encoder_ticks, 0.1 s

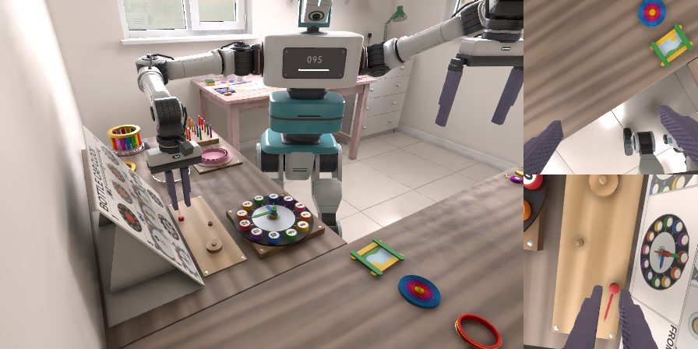R joints 86 62 -93 88 -92 83 -4, 488 -393 63, 0 0 -100, 49 -87 0, 23. L joints 127 40 -113 72 -65 100 -146, 520 300 316, 0 0 -100, 9 -100 0, 128. Torso joints 308. Base. Camera 1171 -182 537, -87 1 -49, 1 100 1
3021,2755,991,3048,1004,2994,2008,23,3488,2505,761,2873,1313,3186,387,128,308,0,0,2048

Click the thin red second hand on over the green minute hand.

2996,2757,986,3036,996,2966,2069,23,3488,2505,761,2873,1313,3186,387,128,308,0,0,2048
